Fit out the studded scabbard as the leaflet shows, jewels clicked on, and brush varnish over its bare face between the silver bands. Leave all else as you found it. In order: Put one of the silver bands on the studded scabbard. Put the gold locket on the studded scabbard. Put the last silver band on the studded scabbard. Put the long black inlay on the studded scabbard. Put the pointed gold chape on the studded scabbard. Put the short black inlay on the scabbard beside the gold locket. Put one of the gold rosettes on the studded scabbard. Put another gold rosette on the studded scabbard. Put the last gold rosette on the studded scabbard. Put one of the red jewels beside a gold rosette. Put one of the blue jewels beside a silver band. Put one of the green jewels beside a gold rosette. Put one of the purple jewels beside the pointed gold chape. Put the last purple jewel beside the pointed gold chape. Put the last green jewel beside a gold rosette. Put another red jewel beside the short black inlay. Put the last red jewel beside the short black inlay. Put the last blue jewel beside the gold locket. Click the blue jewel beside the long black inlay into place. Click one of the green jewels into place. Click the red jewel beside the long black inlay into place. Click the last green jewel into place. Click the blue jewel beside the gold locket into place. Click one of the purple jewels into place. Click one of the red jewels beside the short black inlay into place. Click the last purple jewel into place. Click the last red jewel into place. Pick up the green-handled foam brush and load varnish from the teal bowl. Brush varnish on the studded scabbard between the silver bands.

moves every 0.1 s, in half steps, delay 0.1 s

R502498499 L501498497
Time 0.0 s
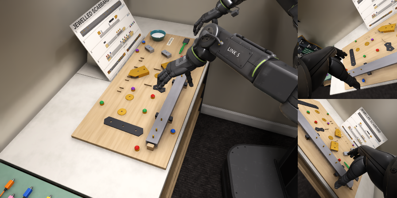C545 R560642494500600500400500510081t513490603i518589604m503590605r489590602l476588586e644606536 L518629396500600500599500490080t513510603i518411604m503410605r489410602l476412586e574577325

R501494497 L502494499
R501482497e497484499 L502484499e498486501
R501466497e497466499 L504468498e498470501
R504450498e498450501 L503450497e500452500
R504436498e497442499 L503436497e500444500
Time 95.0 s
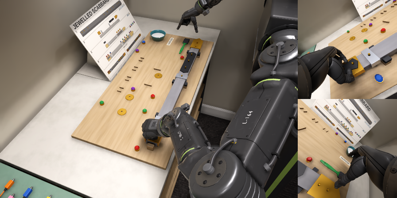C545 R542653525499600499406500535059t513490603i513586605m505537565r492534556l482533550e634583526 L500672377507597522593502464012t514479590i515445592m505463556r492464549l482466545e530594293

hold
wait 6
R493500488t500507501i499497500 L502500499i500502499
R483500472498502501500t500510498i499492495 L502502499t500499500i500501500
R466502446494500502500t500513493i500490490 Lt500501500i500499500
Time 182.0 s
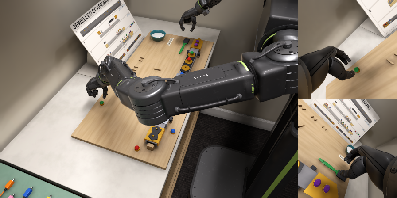C545 R542654527500600500406500535028t512519604i520559605m506560605r491534555l482533550e635585526 L444668422500600499594500465027t513480604i520440605m505440606r492466556l482467550e499601349

hold
hold
R501498497
L502506499
L502518499
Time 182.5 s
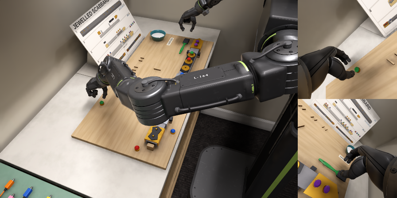C545 R542654527500600500406500535028t512519604i520559605m506560605r491534555l482533550e635585526 L444668422500600499594500465027t513480604i520440605m505440606r492466556l482467550e499601349

L504532499503500501500e502512512
L504544499
L504546499
L502538499
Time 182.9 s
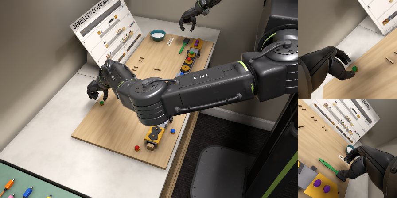C545 R542654526500600500406500535028t512519604i520559605m506560605r491534555l482533550e635584526 L444673422500600500594500465027t513480604i520440605m505440606r492466556l482467550e499604351

L501524497t500496501i500506500m500506500
L501514497
Lt500496500i500506499m500506499
Lt500495500i500506500m500506500
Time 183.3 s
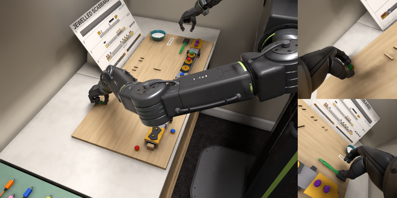C545 R542654526500600500406500535028t512519604i520559605m506560605r491534555l482533550e635584526 L444677422500600500594500465021t513478605i520444606m505444606r492466556l482467550e500605351

Lt500495500m500506500
Lt500495500i500505500m500505500
Lt500495498i500502499m500502498r500500499
Lt501490496i499504498m500504497r500500498l500500498
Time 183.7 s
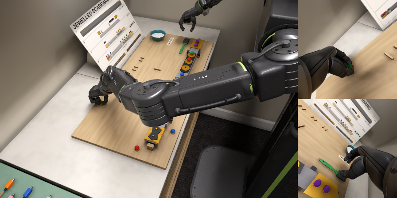C545 R542654526500600500406500535028t512519604i520559605m506560605r491534555l482533550e635584526 L444678422500600501594501465013t513475605i520449606m505449606r492466556l482467550e500606352

Lt501484494i499506497m500506496r500500497
Ll501500498
Li499507498r500500498l501500498
Lm500507497r500500498
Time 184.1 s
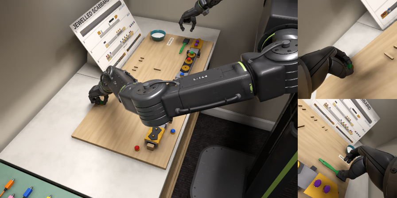C545 R542654526500600500406500535028t512519604i520559605m506560605r491534555l482533550e635584526 L444678422500600500594501465011t513473604i520449605m505449605r492466553l483467548e500606352

Lt502487496r500500498l500500498
L501490497
L501478497r499500498l500500498
L501454497
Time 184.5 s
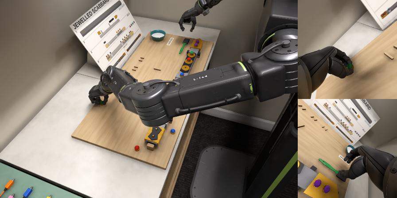C545 R542654526500600500406500535028t512519604i520559605m506560605r491534555l482533550e635584526 L444678422500600500594501465011t513473604i520449605m506449605r492466551l483467546e500606352

L501436497r500500498l500500498
L502428499
L502432499
L501444497i498507497r500499499l500499499
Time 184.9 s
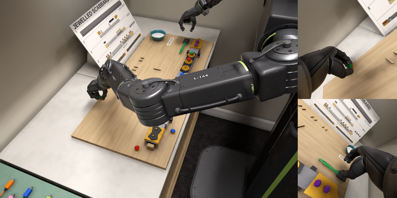C545 R542654526500600500406500535028t512519604i520559605m506560605r491534555l482533550e635584526 L444669422499600501594501465011t513473604i520449605m506449605r492466549l482467544e499602349

L501460497e494476496
L501478497
L501490497
Lt502486496r499499499l500499500
